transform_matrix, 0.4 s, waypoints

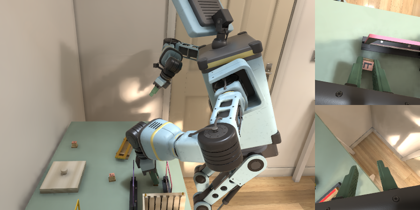R 411 -105 168, 51 -13 -85, -26 -97 0, 38. L 296 413 27, -32 -6 -95, -19 98 0, 19. Base. Camera 199 1078 651, 14 -90 -42, -98 -17 4
right matrix: 0.822 -0.255 0.509 0.411 -0.217 -0.967 -0.135 -0.105 0.527 0.000 -0.850 0.168; gripper: 0.038
left matrix: -0.930 -0.190 -0.315 0.296 -0.180 0.982 -0.061 0.413 0.321 0.000 -0.947 0.027; gripper: 0.019
base: 0.000 0.000 0.000

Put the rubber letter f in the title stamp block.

left matrix: -0.878 -0.376 -0.296 0.301 -0.357 0.926 -0.120 0.386 0.319 0.000 -0.948 0.074; gripper: 0.009
